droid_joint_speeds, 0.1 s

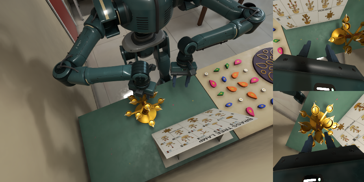R joints 82 48 -79 116 -93 97 -71, 405 -181 266, 0 0 -100, 66 75 0, 39. L joints 85 26 -90 118 -114 83 69, 411 17 243, 31 -14 -94, -41 -91 0, 50. Torso joints 451. Base. Camera 691 -263 913, -45 8 -89, 36 93 -9

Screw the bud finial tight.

[-0.01, 0.01, 0.01, 0.03, -0.01, 0.01, -1.28, 0.65, 0.00, 0.00, 0.00, 0.01, 0.00, 0.00, 0.00, 0.54, 0.000, 0.000, 0.000, 0.00]
